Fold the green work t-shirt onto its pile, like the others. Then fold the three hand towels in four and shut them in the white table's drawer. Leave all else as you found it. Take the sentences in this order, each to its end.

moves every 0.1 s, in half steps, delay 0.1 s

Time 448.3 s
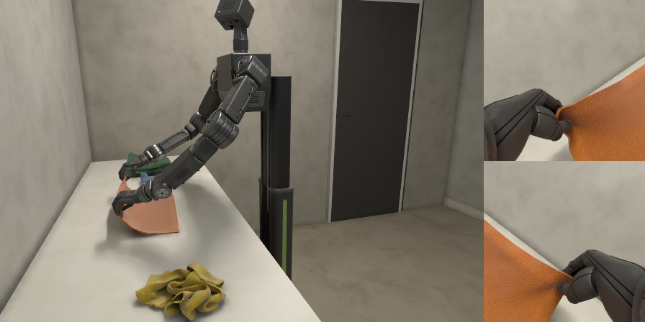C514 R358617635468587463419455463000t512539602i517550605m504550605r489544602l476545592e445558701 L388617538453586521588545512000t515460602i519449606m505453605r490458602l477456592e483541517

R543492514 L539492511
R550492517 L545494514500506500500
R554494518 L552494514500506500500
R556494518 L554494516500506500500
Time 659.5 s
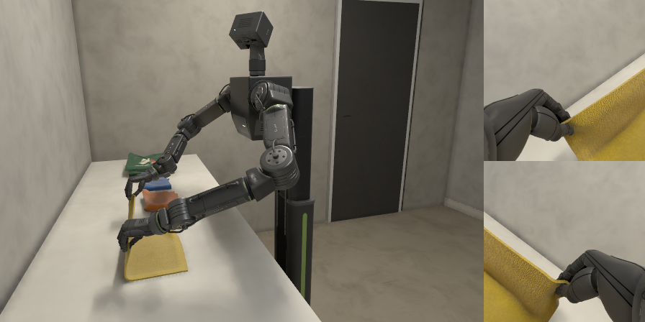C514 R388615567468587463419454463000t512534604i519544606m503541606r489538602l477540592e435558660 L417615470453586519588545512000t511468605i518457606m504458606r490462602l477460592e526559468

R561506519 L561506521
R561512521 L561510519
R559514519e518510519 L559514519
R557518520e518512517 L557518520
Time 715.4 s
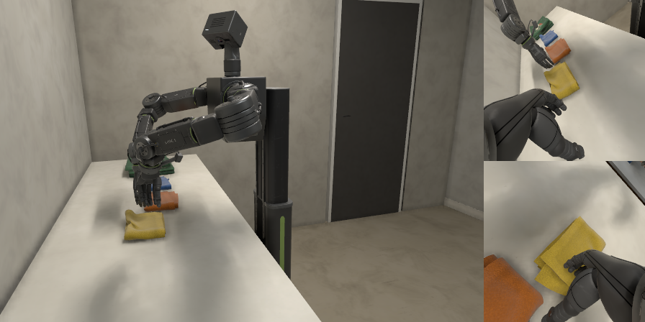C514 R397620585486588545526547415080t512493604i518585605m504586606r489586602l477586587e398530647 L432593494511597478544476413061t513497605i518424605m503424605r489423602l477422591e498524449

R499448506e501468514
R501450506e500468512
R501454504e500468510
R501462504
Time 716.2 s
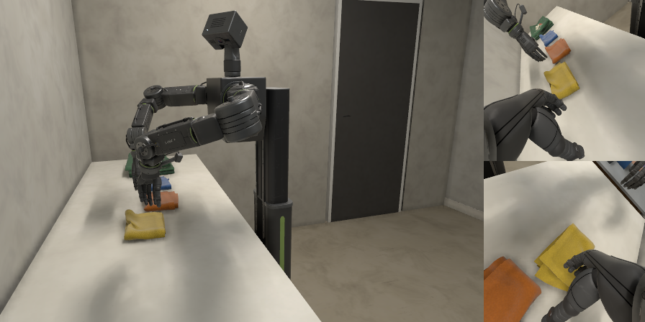C514 R396606586486588545526547416080t512493604i518585605m504586606r489586602l477586587e399521651 L432593494511597478544476413061t513497605i518424605m503424605r489423602l477422591e498524449

hold
hold
hold
B496501503
B488503509
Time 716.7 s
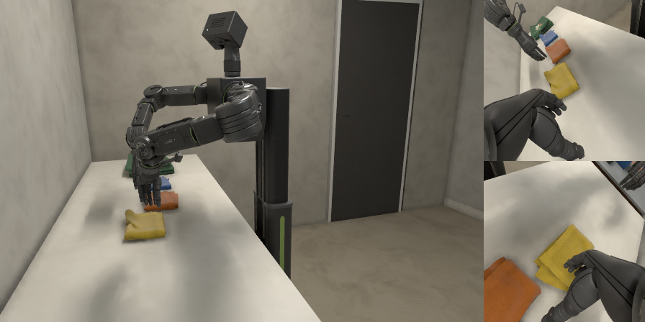C514 R396605586486588545526547416080t512493604i518585605m504586606r489586602l477586587e399521651 L432593494511597478544476413061t513497605i518424605m503424605r489423602l477422591e498524449

B478504517
B469506524
B461507529
B454509535
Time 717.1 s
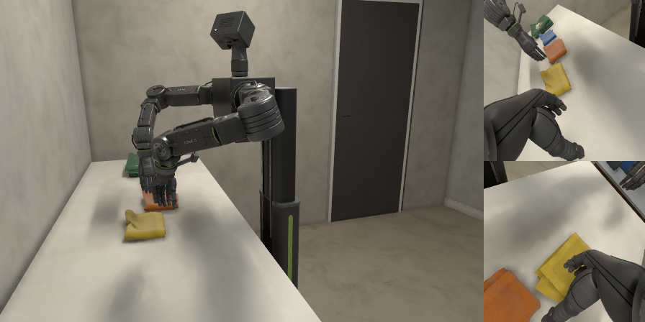C514 R406605581484588544530547417080t512493604i518585605m504586606r489586602l477586587e404521647 L447593491512597479548475416061t513497605i518424605m503424605r489423602l477422591e513524450

B447509540
B442510544
B437511548
B434512551
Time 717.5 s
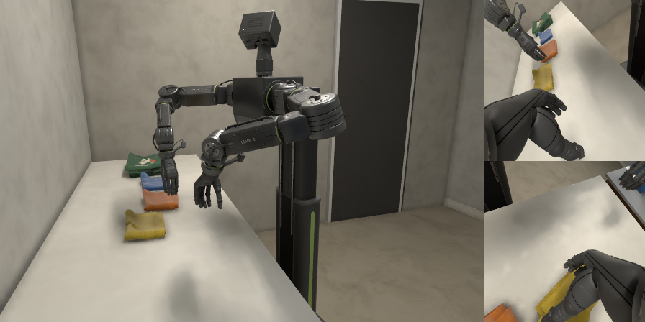C514 R430605572479588542540547421080t512493604i518585605m504586606r489586602l477586587e419521639 L482594488514597480558476422061t513497605i518424605m503424605r489423602l477422591e550524455

B431511552
B430511553
B430512554
B431512553
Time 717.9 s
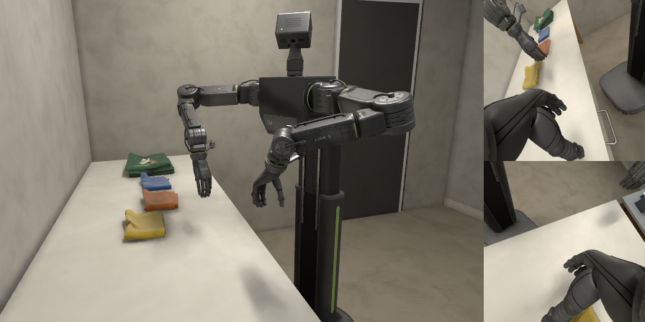C514 R463605566472588538552547429080t512493604i518585605m504586606r489586602l477586587e441521629 L527593490517597483570476432061t513497605i518424605m503424605r489423602l477422591e598524468

B434511550
B438510547
B442510544
B448510540
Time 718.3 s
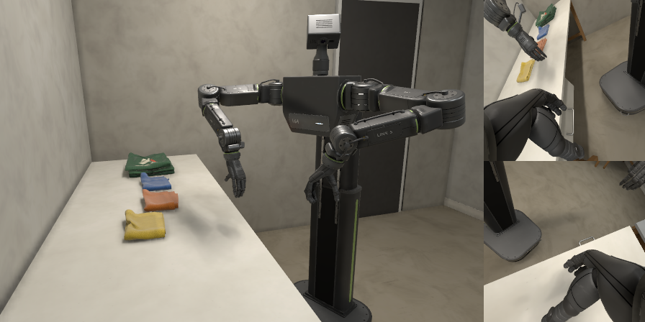C514 R493605564467588534562547437080t512493604i518585605m504586606r489586602l477586587e463521623 L568593499519597486579476443061t513497605i518424605m503424605r489423602l477422591e642524488

B455508535
B462507529
B470506523
B479504516
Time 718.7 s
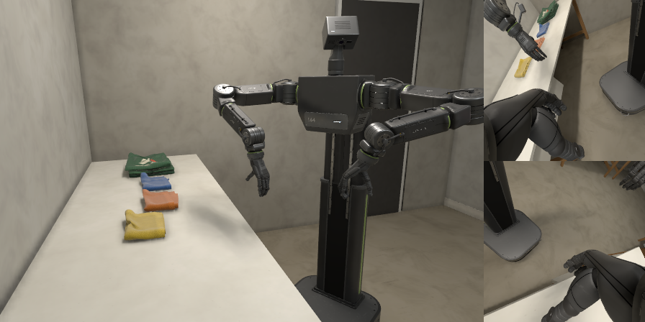C514 R514605566464588530568547444080t512493604i518585605m504586606r489586602l477586587e479521621 L595593508521597487584476452061t513497605i518424605m503424605r489423602l477422591e671524505

B488502509
hold
hold
hold
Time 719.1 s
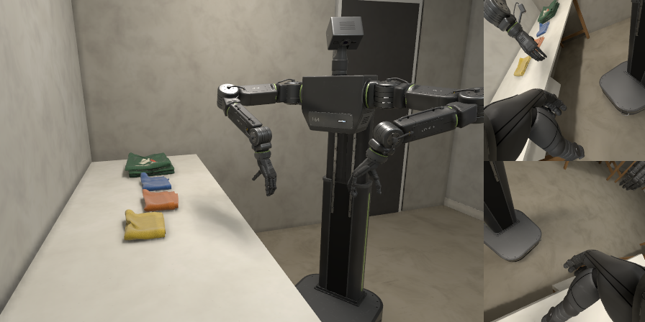C514 R518605566463588529569547445080t512493604i518585605m504586606r489586602l477586587e484521621 L601593511521597488585476453061t513497605i518424605m503424605r489423602l477422591e680524512

hold
hold
R501494506498502498500t500501500 L501498504501498504500m500499500l500499500
R497490505497504496500t500502500i500499500m499499499r500499500 L496500503502496508500t500501500i500499500r500499500
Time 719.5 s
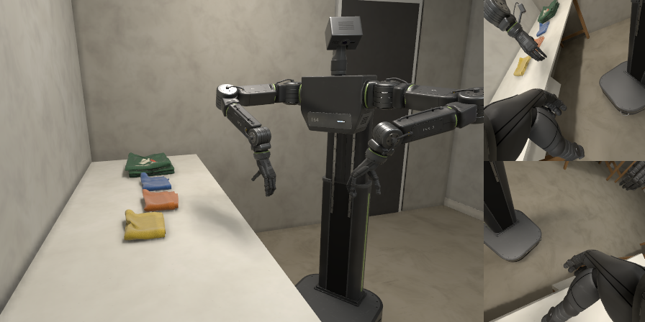C514 R518605566463588529569547445080t512493604i518585605m504586606r489586602l477586587e484521621 L600594510521597488585476453061t513497605i518424605m503424605r489423602l477422591e680524512

R493484505495508495500l500499501 L492500500505492513500
R491478508493512493500t500502500i500498500r500498500l500499500 L490500500506490519500t500502500i500498500m500498500r500498500l500498499
R490470510488516492500m500498500l500498501 L487502498507486525500
R489466514488518490500t500502500i500497500m500497500r500498500l500498501 L488502500508484529500t500502500i500498500m500498500r500498500l500497499
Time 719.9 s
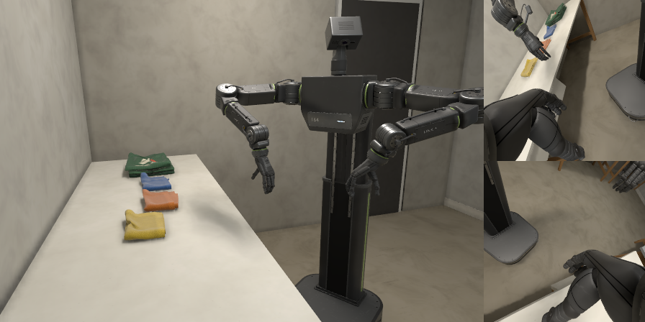C514 R517602567467590528568543440076t512495604i518584605m503585605r489584602l477584588e483520624 L599594510514599491589484457064t513499605i518423605m503422606r489422602l477422591e682524513

R489462514486518489500t500507501i500497500r500498500 L484502499510482533500
R487462515488520488500t500503500m500497500r500498500l500499500 L484502499511480535500t500502500i500498500m500498500r500498500l499496499
R486462513486520489500t500505500i500498500r500498500 L481504498511480535500
R486464513486520489500t500501500i500498500m500497500r500498500l500499500 L481504498511480535500t500502500i500498500m500498500r500498500l500498499
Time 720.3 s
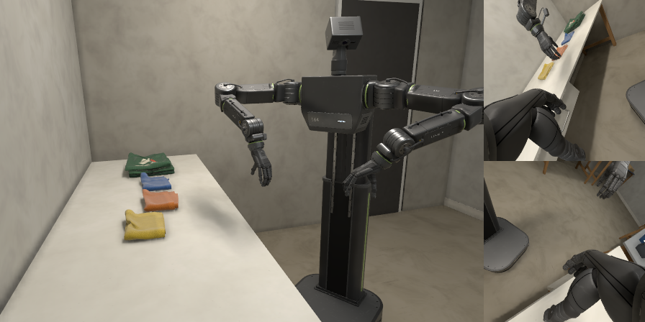C514 R516596569476594524563534430068t513500605i518580605m503581605r489582602l477580590e481519634 L595594510496600498594503466068t513501605i518421605m503420606r489420602l477420590e685525515

R488464512486520489500t500499500r500497500 L481504498511480535500
R488466512486520489500t500501500i500498500m500497500l499500500 L480502500511480535500t500502500i500498500m500498500r500498500l500497499
R488466512488522488500t500505500i500498500m500499500r500497500 L482504499509480535500
R488466512488522488500t500502500i500498500m500498500l499501500 L480504500509480535500t500502500i500498500m500498500r500498500l499497499
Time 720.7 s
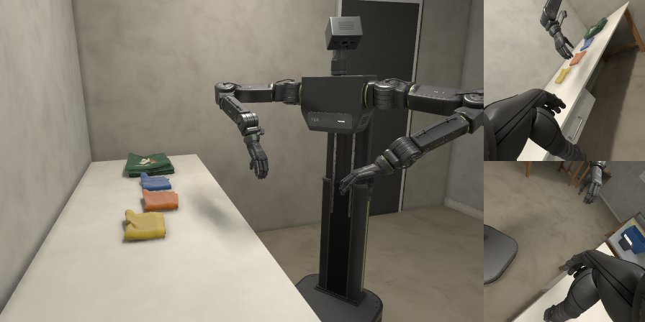C514 R514591570484597518556524421065t513501605i518578605m503578605r489579602l478577591e480518644 L591595510476597503594524477072t513503605i518418605m503418606r489418602l477418589e688526517

R488468512486520489500t500506500i500496500m500497500r500498500 L480506500509480535500
R490468510486520489500t500499500i500498500r500498500l500501500 L480506500506480533500t500502500i500498500m500498500r500498500l500498499
R492474510486516490500t500499500 L480504502504482530500
R494478509489514494500t500498500 L486504501501484524500
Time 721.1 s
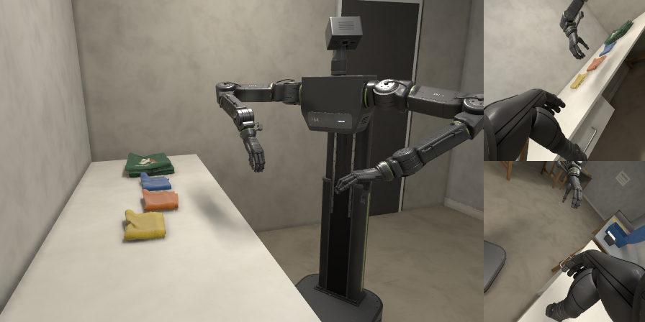C514 R512585571493599512547514413058t513505605i518575605m503575605r489577602l477577591e481518653 L587596510457590504590543489077t513506605i518416605m503417606r489416602l477416588e689529519

R495482507489510496500 L488502500498486521500
R495484507489510498500t500501500i500499500r500499500 L490502500498488521500t500501500i500499500m500498500r500498500
R495480507487512496500i500499500 L486502501497484525500
R494476509485516495500t500499500r500498500l500499500 L484504501497482529500t500502500i500498500r500498500l500499499
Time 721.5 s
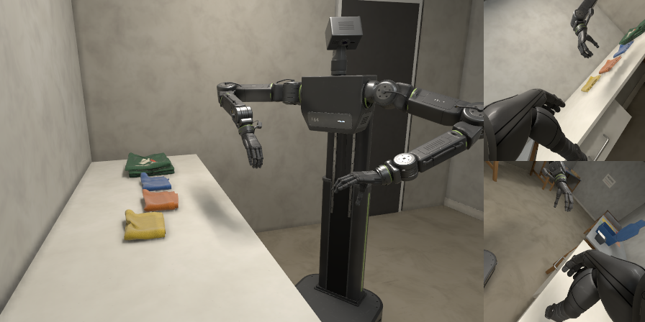C514 R511582572496600506542507409059t512504605i518575605m503575605r490576602l477577591e482518659 L584596510446584500584554496079t512507604i518415605m503415606r489415602l477415588e691538523

R492474512482518493500t500501500m500499500r500499500 L482506501496478533500e508618584
R492474512482518493500t501500500i500499500m500500501r500499500l500499501 L480506500497476535500t500502500m501498500r500498500l500498499e499626598
R492474512482518493500t500507500i500496500m500498500r500499500 L480506500497476535500e484628607
R494474509482518493500t500502500i500499500l500498501 L478506500497476535500t500502500i500499500m500497500r501498500l499496498e471622612
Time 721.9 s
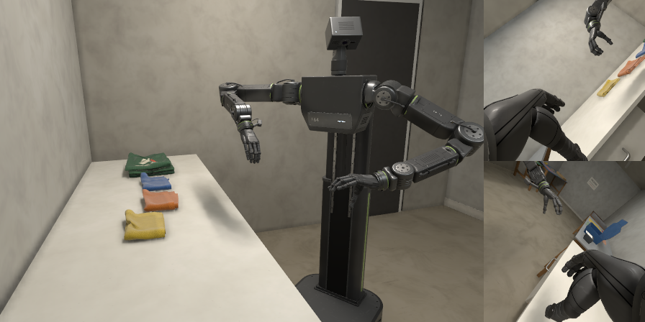C514 R510578573500600496533496406058t513504605i518574605m503575605r490575602l477577591e484519666 L580596510431572492572569504080t513508604i518413605m503413606r489413602l477415588e693555535

R494476509482520493500t500507500i500496500m500497500r500499500 L478506500496478533500e457616614
R494476509483518495500t500499500i500501500m500499500r500499500l499501500 L476506503496478533500i500498499r500498500e444606613
R495480507485516495500r500499500 L478506502495480529500r500499500e437590606
R497482507487514496500i500501500r500499500 L480504504497484527500t500501500m500499500e434572592
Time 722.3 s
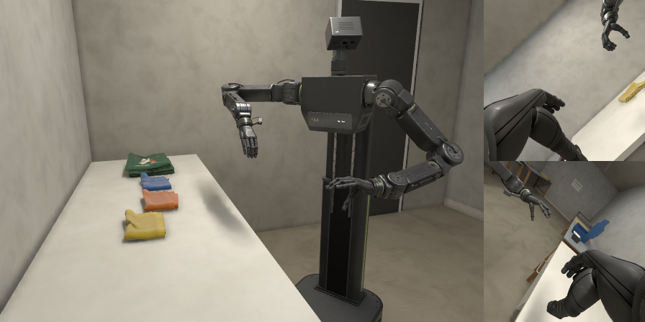C514 R509574574502599486522486403051t513509605i518571605m503572605r490573602l477575592e487519673 L575597509420558482557582511080t513510603i518414605m503411606r490410602l477412586e687575553

R499486504489510496500 L484502503498488521500e443554574
R499490504491508498500 L488502502499490515500e455538553
Le472522532
hold
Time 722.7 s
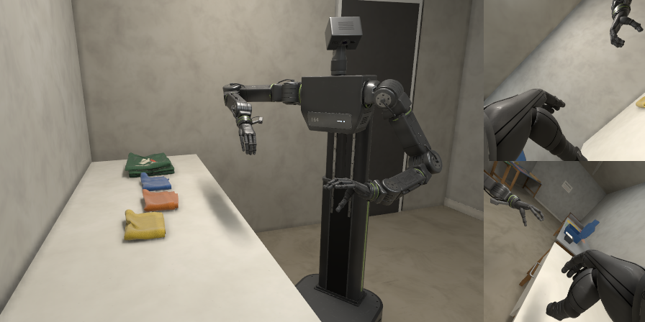C514 R508572575503598480516480403053t513507605i518572605m503573605r490573602l476575592e489520677 L572597509416548475546588513080t512511603i518415605m503410606r490410602l476412586e677585566

hold
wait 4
R502498500
R504498499
hold
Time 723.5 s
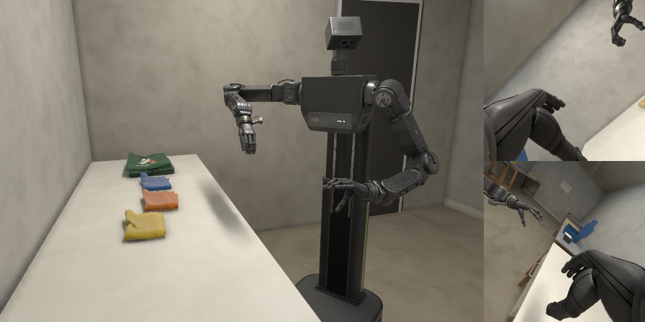C514 R508572575503598479515479403053t513507605i518572605m503573605r490573602l476575592e489520678 L572597509416547474545588514080t512511603i518415605m503410606r490410602l476412586e676586569

hold
hold
L502500502
R502504502 L502506502
R502514502e500514498 L502516502e500516498
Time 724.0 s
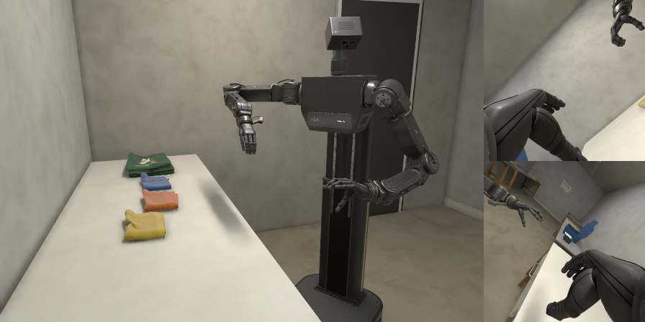C514 R508572575503598479515479403053t513507605i518572605m503573605r490573602l476575592e489520678 L572597509416547474545588514080t512511603i518415605m503410606r490410602l476412586e676586569

R502528502e500528498 L502528502e500530498
R502540500e500542498 L500540500e501544496
R502552500e500550498 L500550500e498552498
R502562500e500556498 L502562502e494558503
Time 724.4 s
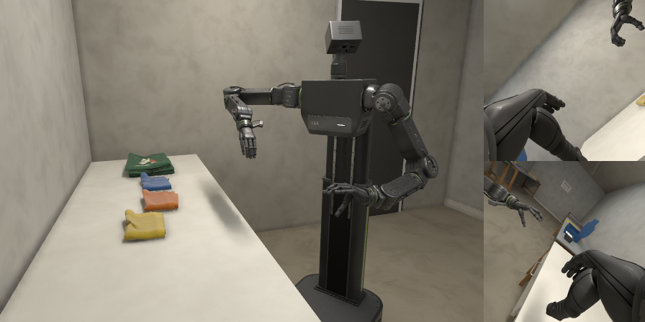C514 R508577575503598479515479403053t513507605i518572605m503573605r490573602l476575592e489523678 L572602509416547474545588514080t512511603i518415605m503410606r490410602l476412586e676590569

R502562502e500558498 L502564502e494558503
R502558502e500556500 L502560502e496556503
R502554502e500554500 L502554502e498554500
R502554502e500552498 L502554502e498554500
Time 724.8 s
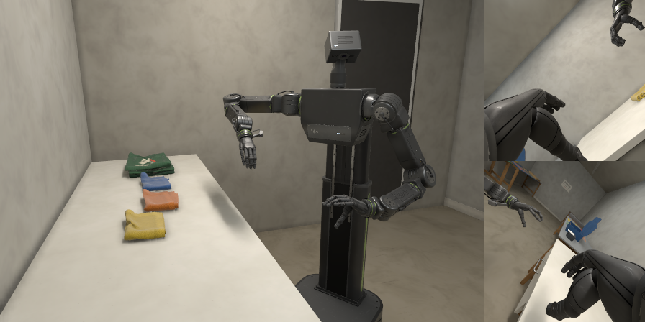C514 R508587575503598479515479403053t513507605i518572605m503573605r490573602l476575592e489533677 L572613509416547474545588514080t512511603i518415605m503410606r490410602l476412586e675600569

R502552502e500552500 L502552502e500554498
R502552502e500554500 L502552502e500554498
R502554502e500554500 L502554502e500554498
R502552502e500554500 L502552502e500554498
